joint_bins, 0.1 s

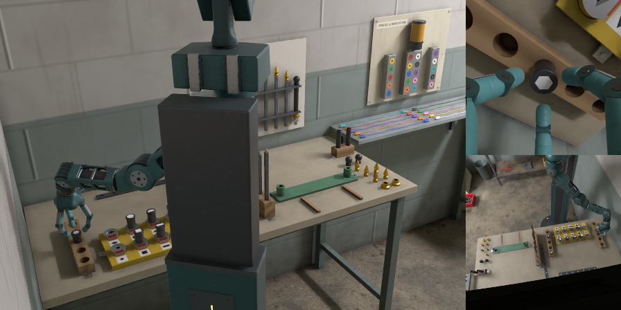R joints -90 46 44 -30 -63 -129, 125 583 88, 0 -1 -100, -69 -72 0, 47, tips 0 -32 152, 27 16 153, -28 16 153. Torso joints 731. Base. Camera -1087 -334 990, 87 25 -42, 26 -96 -3

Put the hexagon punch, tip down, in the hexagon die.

128 131 117 125 135 133 66 128 130 128 126 127 128 129 127 128 128 128 128 128
